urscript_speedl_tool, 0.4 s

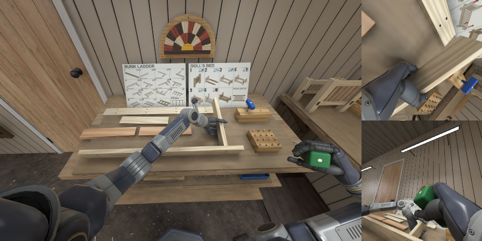R 351 354 221, -86 30 42, -3 -85 53, 3, tips 15 26 127, 21 49 117, 5 39 112, -12 43 114, -28 54 106. L 231 511 502, 99 8 6, 10 -94 -32, 34, tips 15 -24 122, 20 -77 124, 4 -69 124, -13 -73 120, -28 -84 108. Base. Head 10 44. Camera 1418, 0 69 72, 100 0 0

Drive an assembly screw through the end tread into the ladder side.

speedl(in_tool([0.022, -0.110, 0.021, 0.07, -0.01, -0.67]), a=5) # right
rq_move(255) # right
set_thumb([0.000, 0.000, 0.000]) # right
set_index([0.000, 0.000, 0.000]) # right
set_middle([0.000, 0.000, 0.000]) # right
set_ring([0.000, 0.000, 0.000]) # right
set_little([0.000, 0.000, 0.000]) # right
speedl(in_tool([0.000, 0.000, 0.000, 0.00, 0.00, 0.00]), a=5) # left
rq_move(205) # left
set_thumb([0.000, 0.000, 0.000]) # left
set_index([0.000, 0.000, 0.000]) # left
set_middle([0.000, 0.000, 0.000]) # left
set_ring([0.000, 0.000, 0.000]) # left
set_little([0.000, 0.000, 0.000]) # left
set_base([0.000, 0.000, 0.000])
set_head([0.00, 0.00])
